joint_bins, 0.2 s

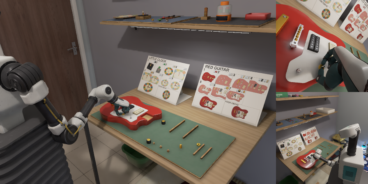R joints 13 4 101 -16 -82 36, 496 -296 834, 0 1 -100, 80 -60 -1, 5, tips 18 33 106, 19 60 108, 6 45 63, -10 42 57, -21 41 51. Torso joints 348. Base. Camera -480 -915 1504, 81 42 -41, 43 -90 -8

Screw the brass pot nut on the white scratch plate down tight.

147 112 95 77 99 207 0 128 128 128 128 128 128 128 128 128 128 129 127 128 128 128 128 128 128 128
